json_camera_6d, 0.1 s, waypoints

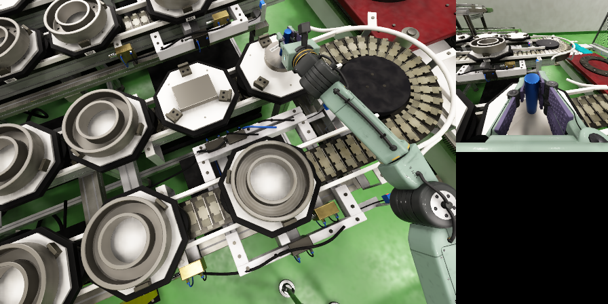R 177 -358 680, -17 -75 64, 98 -20 1, 20. Camera 1575, -5 -33 -94
{"arm": {"position": [0.177, -0.358, 0.680], "rotation": [-0.119, -0.624, -0.772, 0.979, -0.204, 0.014], "gripper": 0.020}}

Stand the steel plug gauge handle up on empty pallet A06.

{"arm": {"position": [0.184, -0.357, 0.699], "rotation": [-0.120, -0.622, -0.773, 0.978, -0.207, 0.015], "gripper": 0.000}}
